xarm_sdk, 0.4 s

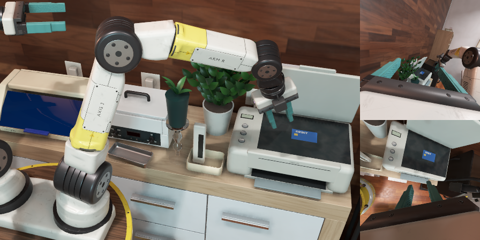R 372 -647 325, 33 -25 -91, 39 -84 37, 40. L 340 -20 582, 46 -89 -7, -89 -46 1, 110. Camera -625 -612 1103, 75 20 -63, 26 -97 0
right.set_servo_cartesian([372.0, -647.1, 325.1, 157.6, -10.1, 29.1])
right.set_gripper_position(306)
left.set_servo_cartesian([339.7, -20.2, 582.4, 170.4, -85.9, -53.1])
left.set_gripper_position(850)

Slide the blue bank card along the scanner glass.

right.set_servo_cartesian([436.0, -691.5, 276.8, 165.7, -22.8, 18.0])
left.set_servo_cartesian([339.1, -21.2, 582.5, 171.3, -86.0, -54.1])
